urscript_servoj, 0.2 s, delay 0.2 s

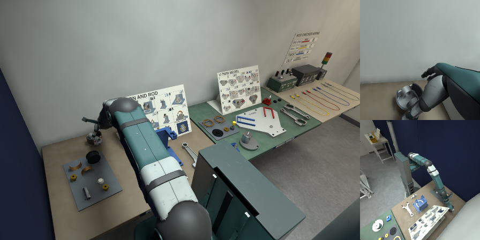R joints 91 74 61 0 41, 85 -770 87, 39 -25 -88, -54 -84 0, 72, tips 15 -12 123, 16 106 123, 6 44 74. Torso joints 794. Base. Camera 206 143 856, -46 -64 -61, -85 52 10
servoj([1.5815, 1.2878, 1.0603, 0.0083, 0.7203])
rq_move(64)
set_thumb([0.015, -0.012, 0.123])
set_index([0.016, 0.106, 0.123])
set_middle([0.006, 0.044, 0.074])
set_torso([0.794])
set_base([0.000, 0.000, 0.0000])

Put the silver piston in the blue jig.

servoj([1.5816, 1.3109, 1.0405, 0.0092, 0.7214])
set_index([0.016, 0.106, 0.124])
set_middle([0.006, 0.043, 0.075])
set_base([0.000, 0.000, 0.0001])
